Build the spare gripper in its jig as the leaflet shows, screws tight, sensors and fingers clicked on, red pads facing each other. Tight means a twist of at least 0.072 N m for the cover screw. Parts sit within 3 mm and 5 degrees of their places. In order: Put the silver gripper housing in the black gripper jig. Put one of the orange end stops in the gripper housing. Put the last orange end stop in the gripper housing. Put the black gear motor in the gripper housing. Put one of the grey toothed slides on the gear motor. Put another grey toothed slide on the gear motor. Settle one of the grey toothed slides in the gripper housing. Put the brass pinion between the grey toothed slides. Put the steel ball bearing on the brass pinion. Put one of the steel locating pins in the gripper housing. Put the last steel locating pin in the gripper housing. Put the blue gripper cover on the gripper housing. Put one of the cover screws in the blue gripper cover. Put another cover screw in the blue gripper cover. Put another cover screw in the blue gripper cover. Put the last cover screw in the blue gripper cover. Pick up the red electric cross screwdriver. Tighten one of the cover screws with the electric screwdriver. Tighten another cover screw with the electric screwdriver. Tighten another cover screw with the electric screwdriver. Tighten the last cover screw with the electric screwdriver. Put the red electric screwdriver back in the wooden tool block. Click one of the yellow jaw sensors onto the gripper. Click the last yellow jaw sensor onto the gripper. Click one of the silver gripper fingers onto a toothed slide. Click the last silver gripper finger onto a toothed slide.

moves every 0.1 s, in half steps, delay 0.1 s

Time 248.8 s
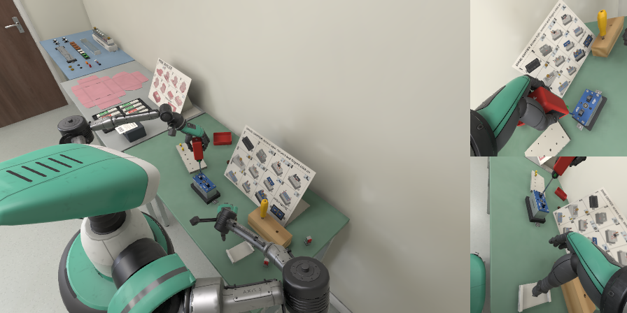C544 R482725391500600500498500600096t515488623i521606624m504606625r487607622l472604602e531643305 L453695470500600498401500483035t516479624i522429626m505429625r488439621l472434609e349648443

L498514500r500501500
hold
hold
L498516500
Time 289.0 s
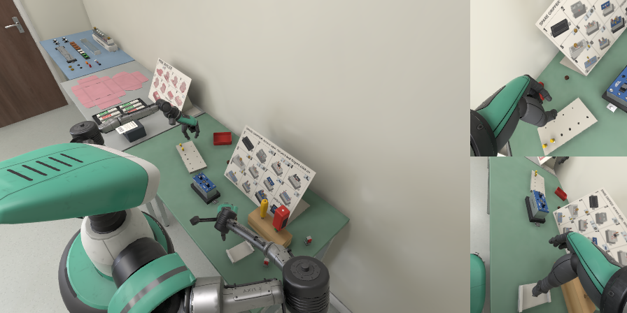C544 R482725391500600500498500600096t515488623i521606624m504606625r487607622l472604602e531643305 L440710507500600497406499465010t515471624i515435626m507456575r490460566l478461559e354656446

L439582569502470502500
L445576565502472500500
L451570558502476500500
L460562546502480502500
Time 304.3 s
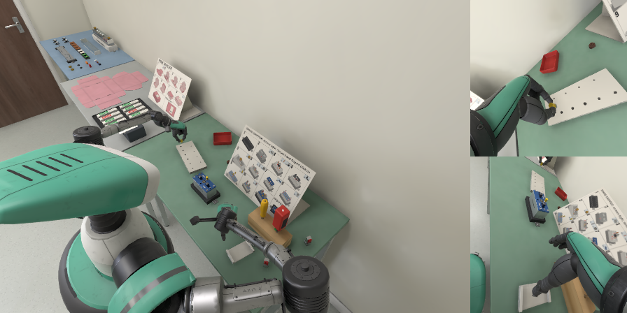C544 R482725391500600500498500600096t515488623i521606624m504606625r487607622l472604602e531643305 L423726522500600501415500448000t515465624i516443625m507456565r490459558l479460553e354661445

L549462400496562500500
L551478393496564500500m500499499r499499499l500499499
L553490389496564500500
L553496387498562498500
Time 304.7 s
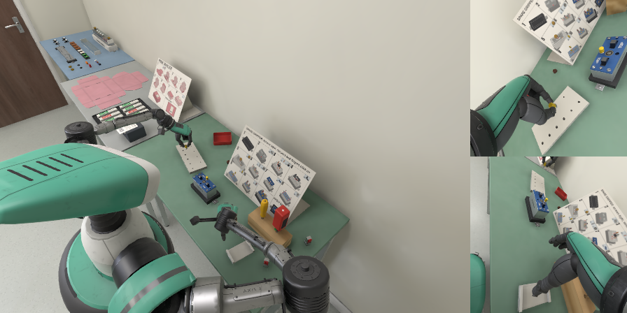C544 R482725391500600500498500600096t515488623i521606624m504606625r487607622l472604602e531643305 L433719500500600501400500492001t515465624i516443625m507456563r490458557l478459551e350655444

L555500387498562498500
L553500387496562500500e522522510
L555500387496562500500
L553500389498562500500
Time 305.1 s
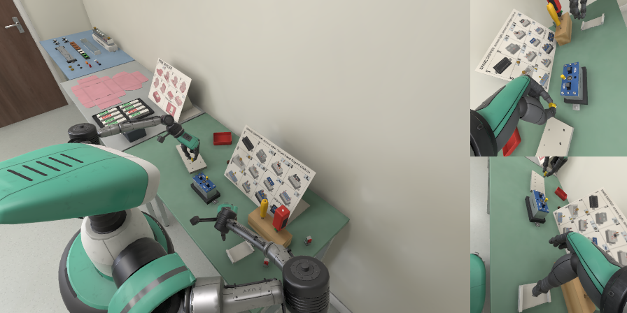C544 R482725391500600500498500600096t515488623i521606624m504606625r487607622l472604602e531643305 L446719473500600500409500542001t515465624i516443625m507455563r490458556l478458551e354659445

L549504398498556500500
L541508416498550500500
L525526448498540500500
L510544478498530500500
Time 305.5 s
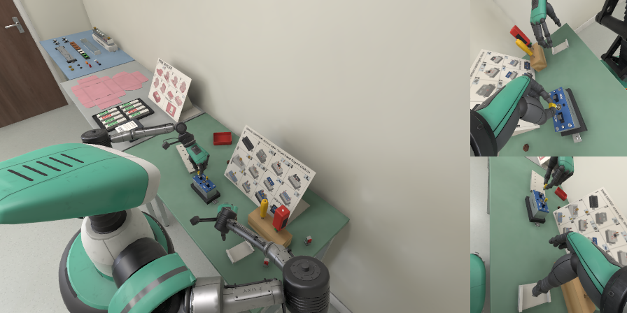C544 R482725391500600500498500600096t515488623i521606624m504606625r487607622l472604602e531643305 L454720456500600500429500570001t515465624i516443625m507455563r490458556l478458551e360666447

L502546494498518500500
L500536498
L500518500500502500500
L500506500
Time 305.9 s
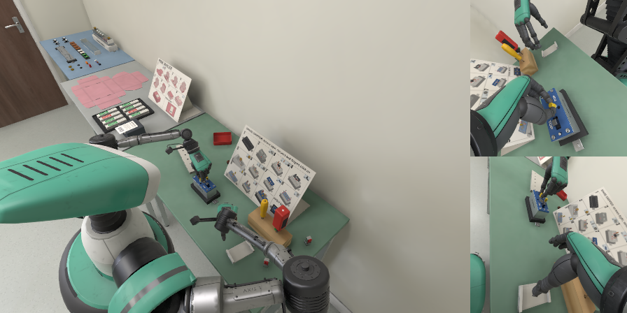C544 R482725391500600500498500600096t515488623i521606624m504606625r487607622l472604602e531643305 L454729455500600499437501577001t515465624i516443625m507455563r490458556l478458551e365671447

hold
hold
hold
L498500498504500500500
L498502496506500502500
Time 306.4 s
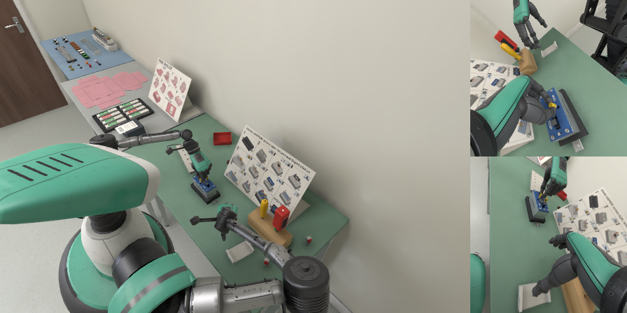C544 R482725391500600500498500600096t515488623i521606624m504606625r487607622l472604602e531643305 L454730455500600499437501578001t515465624i516443625m507455563r490458556l478458551e365672447

L498504496
hold
L500502500
L500502500
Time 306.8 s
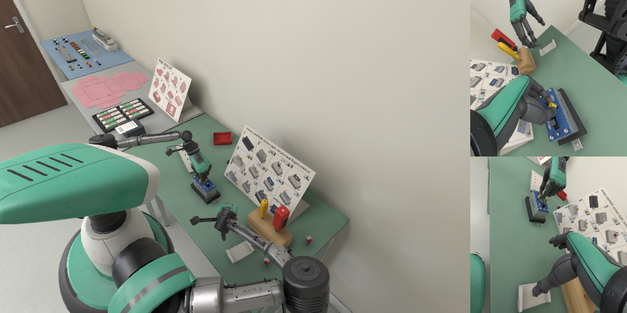C544 R482725391500600500498500600096t515488623i521606624m504606625r487607622l472604602e531643305 L454730454499600502437498578001t515465624i516443625m507455563r490458556l478458551e364671447

L500504500
L500506500
L500506500
L500506500
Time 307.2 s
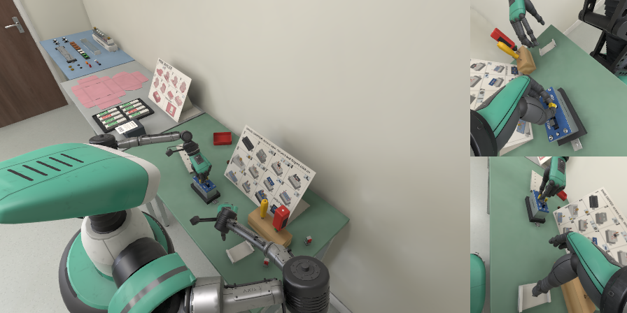C544 R482725391500600500498500600096t515488623i521606624m504606625r487607622l472604602e531643305 L454731454499600501437498578001t515465624i516443625m507455563r490458556l478458551e365672446

L500508500
L500508500
L500506498
L500500500
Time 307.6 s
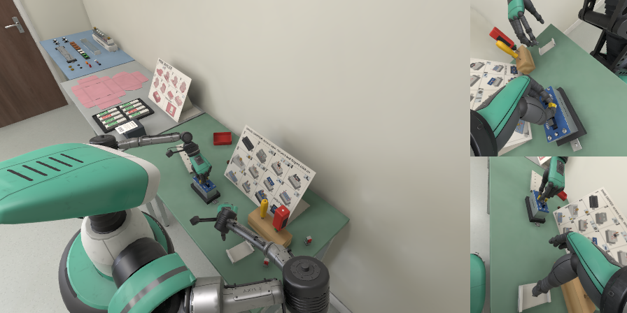C544 R482725391500600500498500600096t515488623i521606624m504606625r487607622l472604602e531643305 L454732454499600501437498577001t515465624i516443625m507455563r490458556l478458551e365672446

hold
L500500500
hold
hold
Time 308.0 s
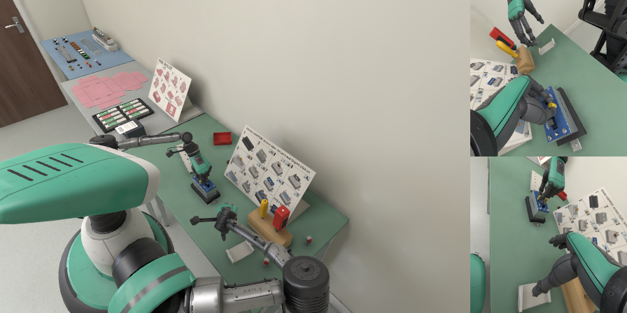C544 R482725391500600500498500600096t515488623i521606624m504606625r487607622l472604602e531643305 L454732454499600501437498578001t515465624i516443625m507455563r490458556l478458551e365672446

Lt502490497i501507498r500499499
Lt503487496i502511497r500499500
Lt504477491i504520492m500500501r500500501l501500501
L500502500t504471487i505527487r500500501
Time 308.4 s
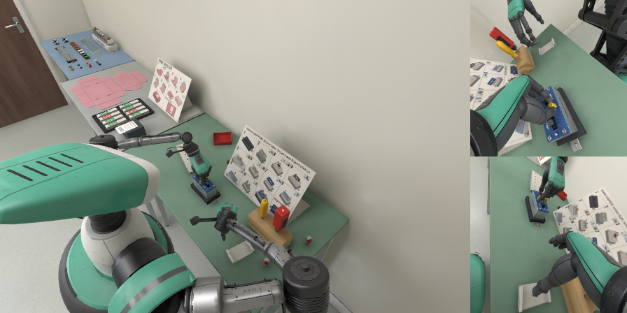C544 R482725391500600500498500600096t515488623i521606624m504606625r487607622l472604602e531643305 L454732454499600501437498577000t516464624i517443625m507455563r490457556l478458551e365672446

L500506500i503528486
L500510498t507473487i500528485m500500499r500499499
L500514500t509472487i503528486l500500499
L500518500t510471487i505527487
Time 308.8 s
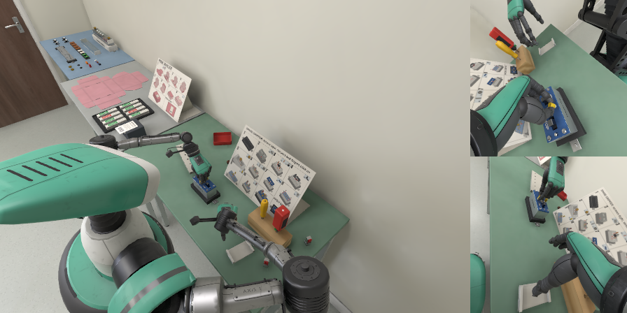C544 R482725391500600500498500600096t515488623i521606624m504606625r487607622l472604602e531643305 L454733454499600501437498577000t512463623i517444625m507455564r490457557l479458552e365672446

L500520502
L500522502
Lt507472487i506528485
hold
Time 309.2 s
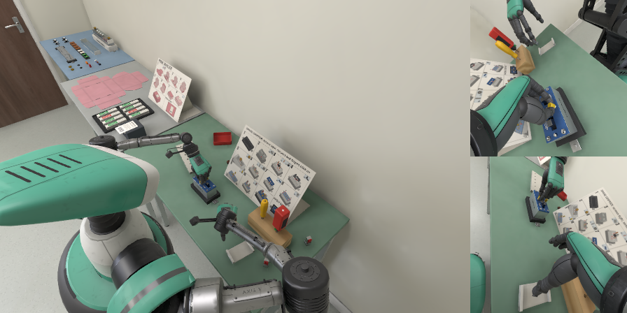C544 R482725391500600500498500600096t515488623i521606624m504606625r487607622l472604602e531643305 L454733454500600502437499577000t512464623i516444625m507455563r490457556l478458551e365673446

L502512502
L500504502
L500500504
L502496502
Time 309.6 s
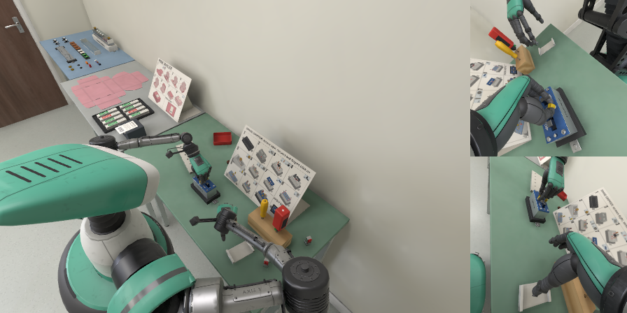C544 R482725391500600500498500600096t515488623i521606624m504606625r487607622l472604602e531643305 L454733454499600502437498578000t512465623i516445624m507455563r490457556l478458551e365672446

L502494502502500500500
hold
L502494502
hold
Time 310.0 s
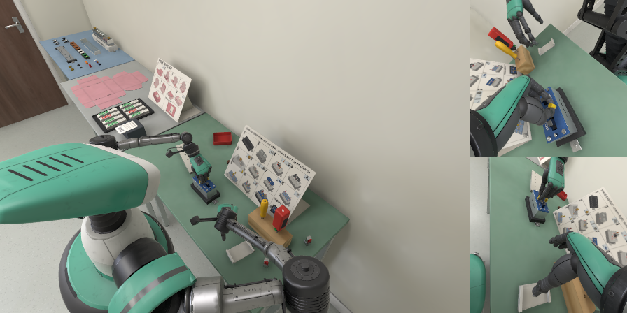C544 R482725391500600500498500600096t515488623i521606624m504606625r487607622l472604602e531643305 L454733454499600502437498578000t512465624i516445624m507455563r490457556l478458551e365672446

hold
L500500500500500500500
hold
L500498500
hold
Lt505476491i504522490
Lt502491497i502509497
Lt500501500i500499500
Lt500501500
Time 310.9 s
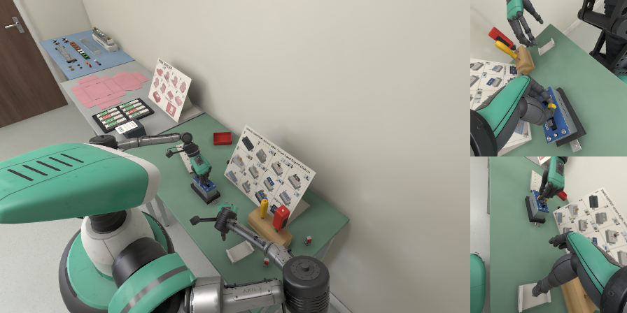C544 R482725391500600500498500600096t515488623i521606624m504606625r487607622l472604602e531643305 L454733454499600502437498578001t511466624i517444625m507455563r490457556l478458551e364672446

Lt500501500i499498500
Lt500501500i499498500
Lt501504500i499496500m500500501r500501501l500500501
Lt502504500i499494500m500500504r500502503l500501504
Lt503502500m500501504r500501503l500501503
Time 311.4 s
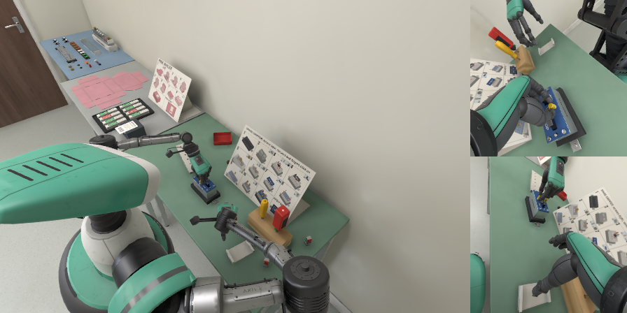C544 R482725391500600500498500600096t515488623i521606624m504606625r487607622l472604602e531643305 L454733454499600502437498578008t512470624i516439625m507456564r490458557l478459552e364672446

Lm499501507r500501506l501502505
L500498500m499500505r500501505l500500503
L500478500m499499504r500500504l500500503
L502456502500496500500m500500502r500500502l500500502
